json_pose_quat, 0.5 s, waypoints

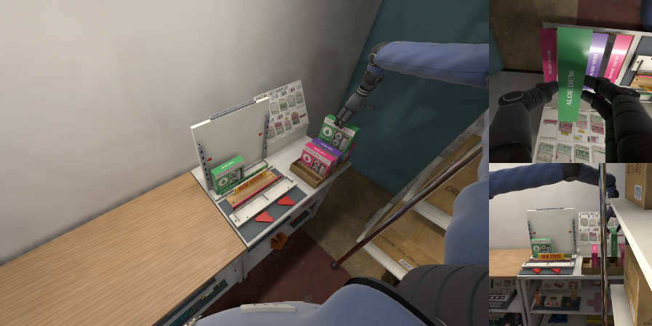R 874 -737 1167, 14 6 -99, -45 89 -1, 38, tips 0 -31 176, 15 30 178, -15 29 178. Base. Camera 137 -28 1745, 68 -14 -72, -20 -98 -1
{"arm": {"position": [0.874, -0.737, 1.167], "rotation": [0.076, -0.231, 0.970, 0.015], "gripper": 0.038, "thumb": [0.000, -0.031, 0.176], "index": [0.015, 0.030, 0.178], "middle": [-0.015, 0.029, 0.178]}, "base": [0.000, 0.000, 0.000]}

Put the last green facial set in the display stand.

{"arm": {"position": [0.847, -0.671, 1.267], "rotation": [0.069, -0.297, 0.952, 0.019], "gripper": 0.023, "thumb": [0.000, -0.007, 0.167], "index": [0.015, 0.011, 0.172], "middle": [-0.015, 0.010, 0.172]}, "base": [0.000, 0.000, 0.001]}
